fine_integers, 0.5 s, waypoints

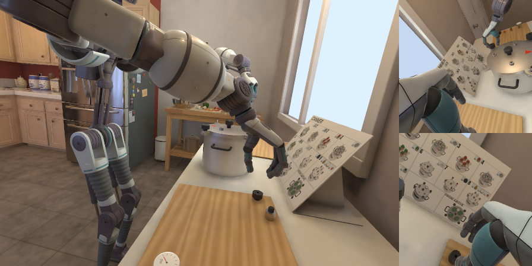R 742 -295 972, -2 1 -100, 100 -3 -2, 40, tips 21 28 153, 34 88 154, 9 88 154. L 691 253 1151, 0 0 -100, -62 78 0, 37, tips 21 -19 154, 21 -97 155, 9 -55 93. Base. Camera 646 -895 1213, -18 96 -24, 98 20 8
74161,-29548,97236,-22428,-21697,162,4003,2127,2797,15308,3400,8834,15448,881,8845,15436,69137,25270,115145,10340,-29611,32,3654,2120,-1870,15356,2130,-9673,15485,871,-5456,9265,0,0,0

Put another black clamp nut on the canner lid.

74376,-30799,92202,-21695,-22582,42,4017,2146,2793,15306,3372,8804,15514,858,8868,15457,69065,25317,114980,10333,-29588,18,3634,2118,-1882,15357,2127,-9642,15486,871,-5432,9251,-22,-9,-1
